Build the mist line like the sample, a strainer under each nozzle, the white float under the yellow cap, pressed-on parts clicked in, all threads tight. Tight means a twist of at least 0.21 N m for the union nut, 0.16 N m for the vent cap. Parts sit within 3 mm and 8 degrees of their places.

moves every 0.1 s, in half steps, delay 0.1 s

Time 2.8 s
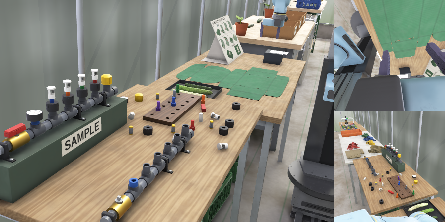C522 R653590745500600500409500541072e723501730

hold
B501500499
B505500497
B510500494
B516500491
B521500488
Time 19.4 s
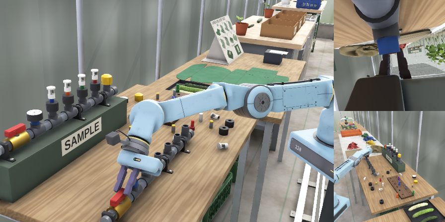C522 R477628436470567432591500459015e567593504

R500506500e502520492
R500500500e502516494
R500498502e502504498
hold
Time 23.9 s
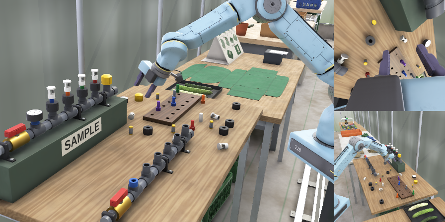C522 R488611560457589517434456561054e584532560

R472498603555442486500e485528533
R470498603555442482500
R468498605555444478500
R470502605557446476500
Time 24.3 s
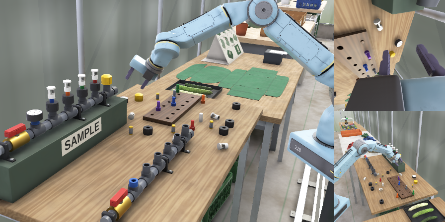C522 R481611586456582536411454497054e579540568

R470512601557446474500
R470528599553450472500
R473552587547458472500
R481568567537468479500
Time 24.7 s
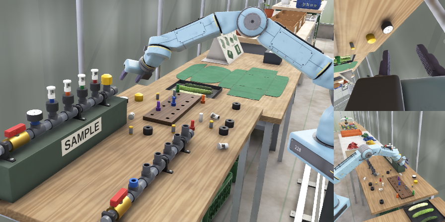C522 R476614606455575549414479454054e575548572

R487574539524480487500
R495562516512490494500
R498544504
R500524500
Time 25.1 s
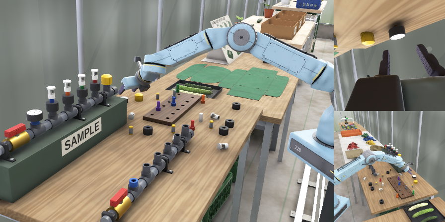C522 R473629616455570556422500438054e569561574

R500510500
hold
hold
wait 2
R496508506
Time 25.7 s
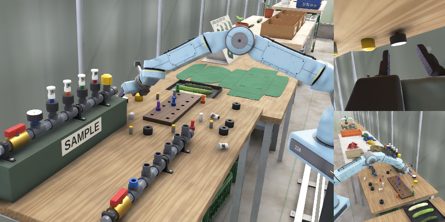C522 R473632616455570556422500437054e569562574

R491516514500502502500
R483526523
R479530525
R483526521
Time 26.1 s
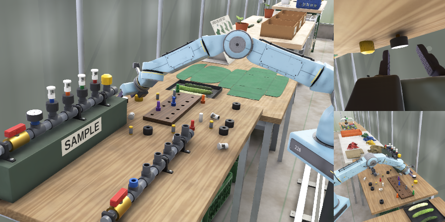C522 R470636620455569556421499438054e566571576

R488516512500500500500
R494506504
hold
hold
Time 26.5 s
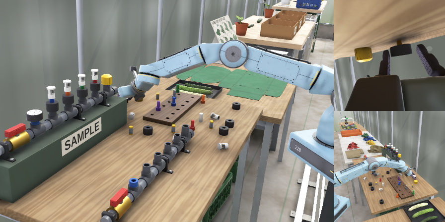C522 R468639622455570556421499438054e565575577

hold
R500500500500500500460
R500500500500500500460
R500500500500500500460
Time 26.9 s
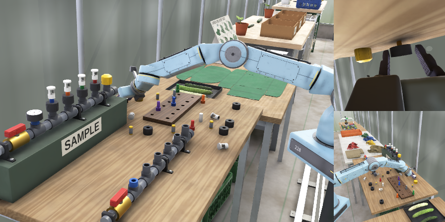C522 R468639622455569556421499438046e565575577

R500500500500500500460
hold
hold
R500498500
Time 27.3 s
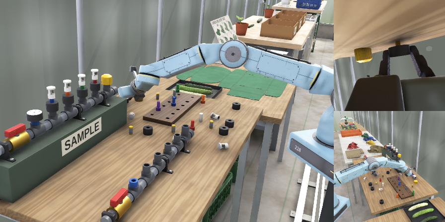C522 R468639622455569556421499438040e565575577

R498486500
R498470498
R502444494498502502500
R508422488492506504500
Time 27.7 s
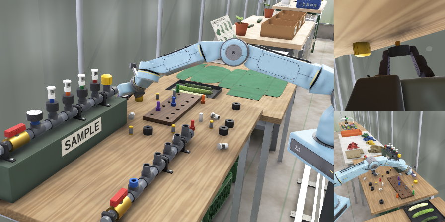C522 R468635622455570556421499438040e566574577

R515406467480516513500e524424501
R522410445469528519500
R529430425457540526500
R534458409447548528500
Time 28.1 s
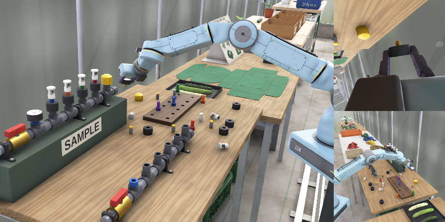C522 R471615613455574551414480454040e571558576

R536482405445550526500
R536496407447552524500
R536502407447554522500
R536502405445556520500
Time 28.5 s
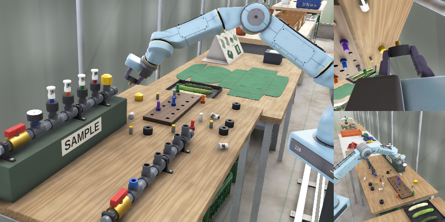C522 R479612592456582536412452503040e578543571

R534502405445558518500
R532502405447558514500e519470483
R530502405448558510500
R528500405446560508500
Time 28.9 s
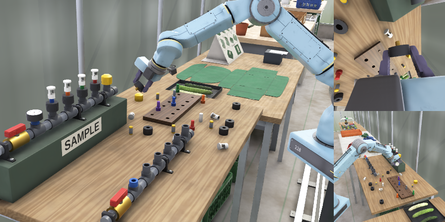C522 R487612571457588519433454558040e582535566

R524500403446560506500
R520500405448560502500
R518502403448562498500
R514500405448560496500
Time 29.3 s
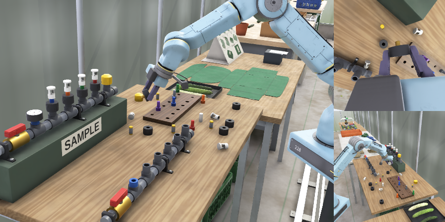C522 R492612550459591503471484594040e585530561

R510500406448560494500
R506500404448562490500
R502500404449560488500
R500498404449560484500
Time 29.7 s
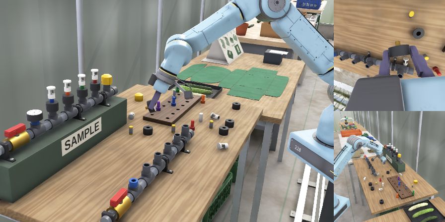C522 R494612528461591485517523596040e585529554

R498498404451560482500
R494498402451558478500
R490500404451558476500e479524475
R486500406451558474500
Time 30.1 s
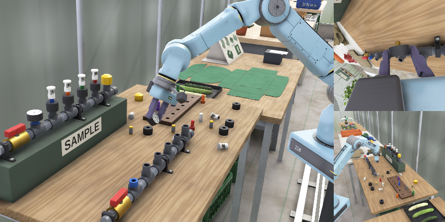C522 R493612507464588469561548563040e582532546

R484498405453556470500
R484498403453554468500
R484498405453554466500
R484498407453552464500
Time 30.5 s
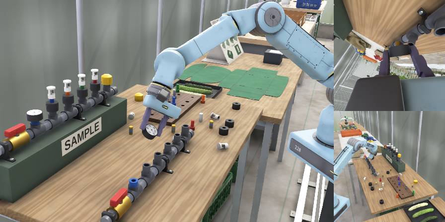C522 R489612483467580451591541506040e576540536

R484504409454550462500
R485510413458546460500
R487516426465536465500
R490522444473528475500
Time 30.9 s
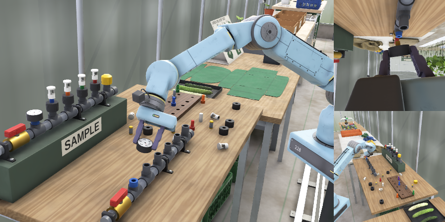C522 R486613466469573439594513468040e573548529

R495522470485516485500
R500520488494506494500
R500512498
hold
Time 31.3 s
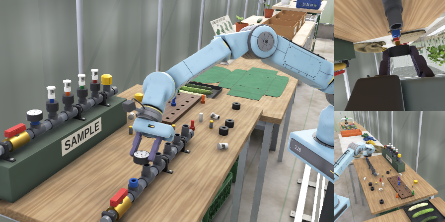C522 R485618460470569435591500458040e570554525

R500498500500500500500
hold
R500500500
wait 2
R496504490
R491506478
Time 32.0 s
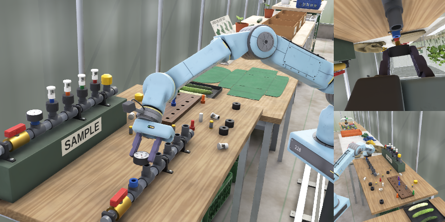C522 R485618460469569435591500458040e570554525

R485512465
R482514461
R487516466
R491512480
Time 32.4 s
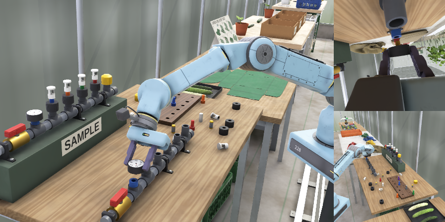C522 R481621452470570435591500458040e568561519

R496506494
hold
hold
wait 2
R500508498
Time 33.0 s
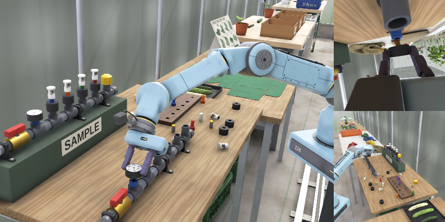C522 R481622451469569435591500458040e568565516

R500516498
R502520498
R502518500
R500520500
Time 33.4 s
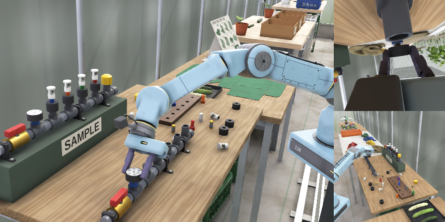C522 R481625450469569435591500458040e567566516

R500516500
R500522500
R500530500502500498500
R500536500
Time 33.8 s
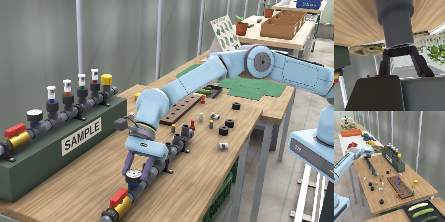C522 R481626450469568434590500457040e567567517

R500540500
hold
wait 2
R500528500
R500518500
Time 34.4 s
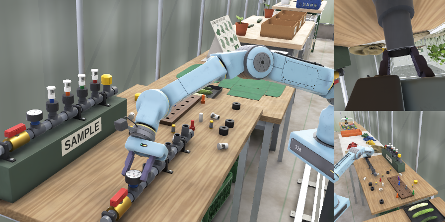C522 R481626450469568433590499457040e567568517

R500508500
R500500500
R500498500
hold
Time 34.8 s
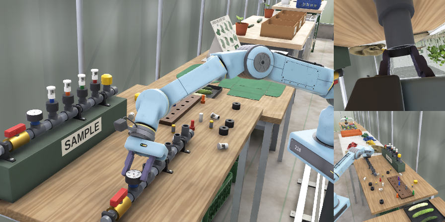C522 R481626450470569434591500458040e567567517

hold
R500498500500500500510
hold
hold
hold
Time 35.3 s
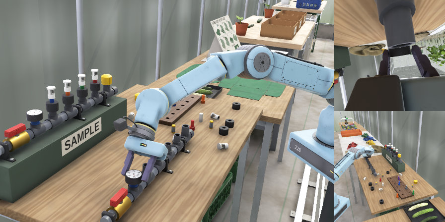C522 R480626451469569434591500458050e567567517

R500494500
R498482500
R497468518502502498500
R498462546506504496500
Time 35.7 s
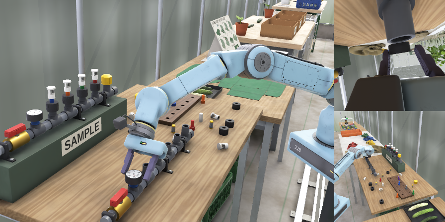C522 R480624450470569435591500458050e567566516

R495468578508504496500
R494488606510506494500
R493504624512508492500e500466562
R495510626512508492500e500474562
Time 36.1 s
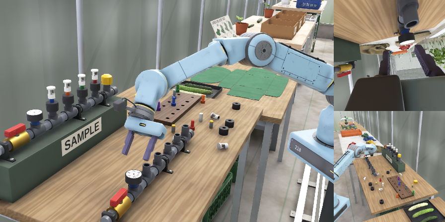C522 R479618467470574440589499454050e569558524

R495512624512508492500e500480554
R495514624512508492500e500486550
R493512624514510491500e500490548
R495512624514510491500e500494546
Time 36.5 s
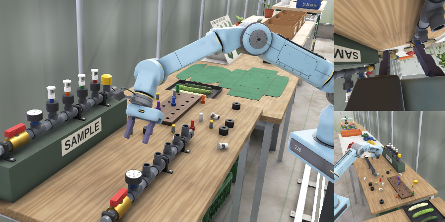C522 R478620494471581448586498449050e569553536

R495512624512510492500
R495514626512510494500
R493514622512508494500
R495518618512508494500
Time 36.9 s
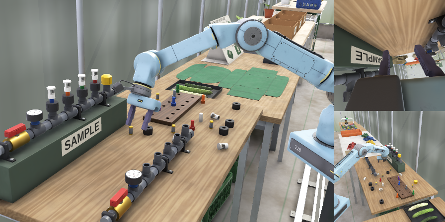C522 R477623522472587458581498442050e569552547

R494524608512508494500
R495530586510508496500
R496530554
R499528526504502500500
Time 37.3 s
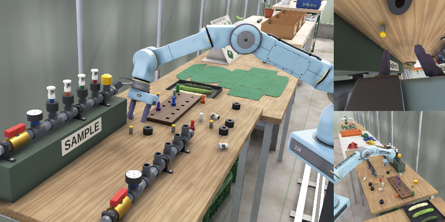C522 R476628545474591467578499437050e567557555

R500518510
hold
R500502500
hold
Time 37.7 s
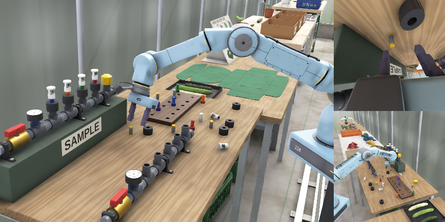C522 R476632549474591469577500437050e566559556

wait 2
R496508498500500500475
R494514496
R492516496
R494514496
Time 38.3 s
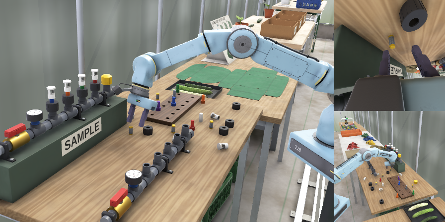C522 R476634549474591469577500437033e565561556

R496516496
R498514494
R500508496
hold
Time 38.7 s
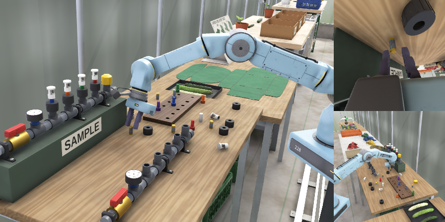C522 R475637547474591469577500437025e564563555

hold
hold
R500498500500500500485
hold
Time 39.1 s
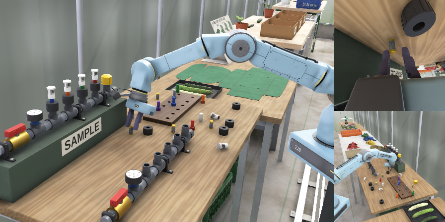C522 R475637547474591469577500437025e564563555

R500500500
hold
R500494500
R500484500500500500497
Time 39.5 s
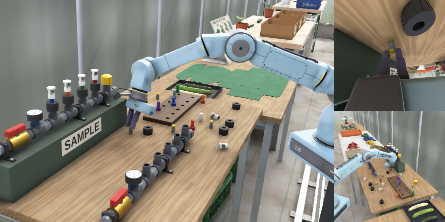C522 R475637547474591469577500437012e564563555

R502464494
R503442482
R510434458
R517438427
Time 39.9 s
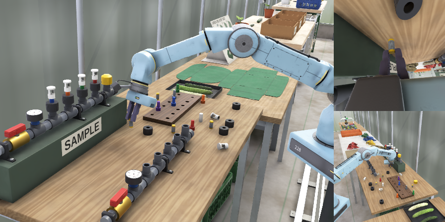C522 R475628545474591469577500436012e566559554

R522450405500500498500
R524464397
R524476393
R526480389e520472445
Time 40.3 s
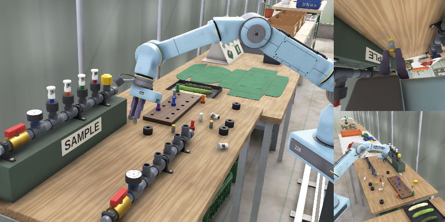C522 R481617521475591469577500437012e572547539

R526482391
R526482393
R526484391
R526484391
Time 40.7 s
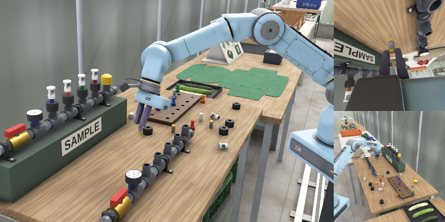C522 R486613496475592469577500437012e576543526

R524484395
R524488397
R521498409
R517508427
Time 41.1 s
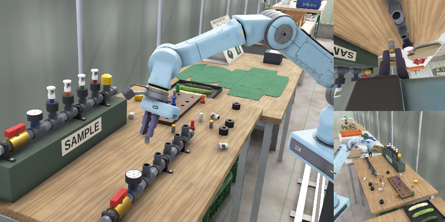C522 R491611476475592469577500437012e579543516

R512516451
R505520478
R502516494
R500506498
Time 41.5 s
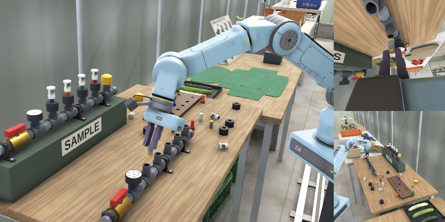C522 R493615468475592469577500436012e580546509

hold
hold
hold
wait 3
R496506494500500504500
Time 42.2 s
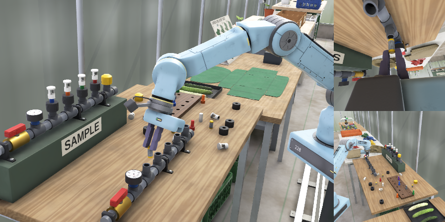C522 R493615467475591469577500437012e580546509

R490512488502500506500
R492514488504500504500
R494512492504500504500
R496512496
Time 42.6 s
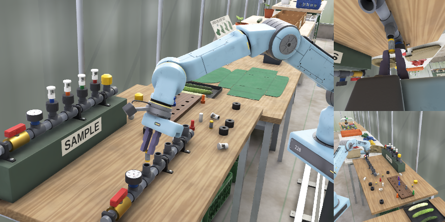C522 R491617465472591470577503437012e580548507

R498514500
R500520500
R500526500
R500526500
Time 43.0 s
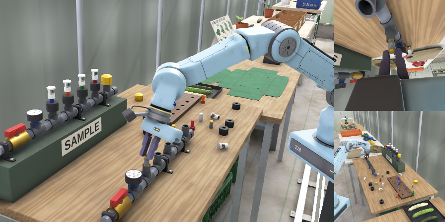C522 R491621465471591471577504437012e579549506

R500522502
hold
R500504500
hold
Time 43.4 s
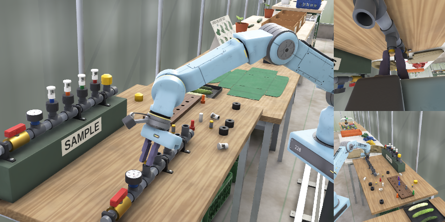C522 R491624465471591471577504437012e578551506

hold
R500500500500500500512
hold
hold
hold
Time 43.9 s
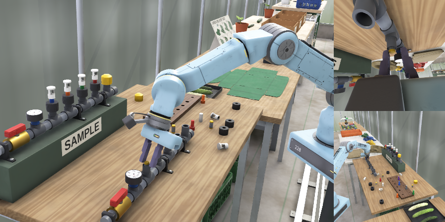C522 R491625465471591471577504437024e578551506

R500498500
R498488500
R498476508
R503470536
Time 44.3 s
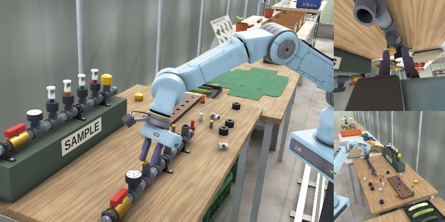C522 R491623465471591471577504437024e578551506

R509470568e508454546
R514480594502500498500e508450562
R518492611502500496500
R519500617502500496500
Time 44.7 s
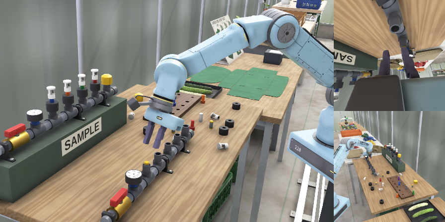C522 R493618482472592472577504437024e580542515

R519500619502500496500
R521502617502500496500
R519502619
R519502619502500496500
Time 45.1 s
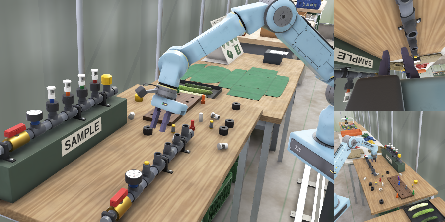C522 R498618508474593473577503437024e582533530

R519502619
R521504619502502496500
R521502617504502496500e509490566
R519504617e509494566
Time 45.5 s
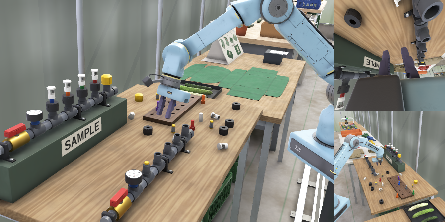C522 R502618534476594474577502436024e584529544

R519504621502500498500e508496564
R519502619502500496500e508500562
R519502617
R519502617502500498500
